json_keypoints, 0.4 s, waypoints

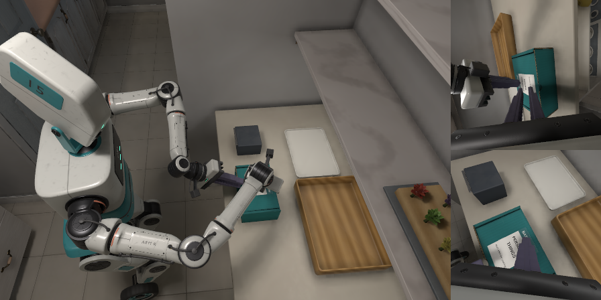R 651 -132 101, 29 31 -91, 72 -70 0, 0. L 543 -113 131, 81 -13 -57, -56 9 -82, 14. Base. Camera 335 -635 1089, 17 58 -80, 96 -27 1
{"right": {"points": [615.7, -168.5, 209.8, 643.8, -124.7, 101.2, 658.2, -138.7, 101.2]}, "left": {"points": [445.7, -98.1, 199.3, 533.4, -111.7, 116.7, 552.7, -114.8, 144.9]}, "base": [0.0, 0.0, 0.000]}

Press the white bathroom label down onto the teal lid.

{"right": {"points": [616.3, -169.0, 207.5, 644.3, -125.5, 98.8, 658.7, -139.5, 98.7]}, "left": {"points": [443.3, -98.2, 201.5, 530.6, -111.4, 118.6, 550.1, -114.5, 146.6]}}
